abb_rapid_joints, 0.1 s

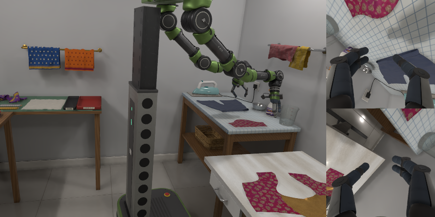R joints -7 45 43 -22 -102 -29, 739 -191 1015, 35 0 -94, 73 62 27, 52, tips 0 -35 145, 12 34 147, -12 34 147. L joints -6 42 50 -24 -105 -33, 736 201 1032, 37 0 -93, -71 65 -28, 54, tips 0 36 145, 12 -35 147, -12 -35 147. Torso joints 795. Base. Camera -486 -1413 1478, 32 90 -30, 95 -32 6
T_ROB_R: MoveAbsJ [-6.6,45.0,42.5,-22.5,-101.8,-29.4], vmax, fine, tool0;
T_ROB_R: g_MoveTo 51.8;
T_ROB_R: Set_thumb [0.0,-35.0,145.3];
T_ROB_R: Set_index [11.5,33.8,146.5];
T_ROB_R: Set_middle [-11.5,33.8,146.5];
T_ROB_L: MoveAbsJ [-6.0,42.1,50.5,-24.1,-104.7,-33.1], vmax, fine, tool0;
T_ROB_L: g_MoveTo 54.3;
T_ROB_L: Set_thumb [0.0,36.4,145.4];
T_ROB_L: Set_index [11.5,-35.0,146.7];
T_ROB_L: Set_middle [-11.5,-35.0,146.7];
Set_torso [795.4];
Set_base [0.0,0.0,0.0];

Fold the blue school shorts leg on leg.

T_ROB_R: MoveAbsJ [-8.0,43.6,45.4,-28.4,-98.0,-37.2], vmax, fine, tool0;
T_ROB_R: g_MoveTo 54.0;
T_ROB_R: Set_thumb [0.0,-37.1,145.4];
T_ROB_R: Set_index [11.5,35.1,146.6];
T_ROB_R: Set_middle [-11.5,35.1,146.6];
T_ROB_L: MoveAbsJ [-7.4,42.6,50.2,-29.7,-102.8,-42.3], vmax, fine, tool0;
T_ROB_L: g_MoveTo 55.0;
T_ROB_L: Set_thumb [0.0,37.0,145.4];
T_ROB_L: Set_index [11.5,-35.6,146.8];
T_ROB_L: Set_middle [-11.5,-35.6,146.8];
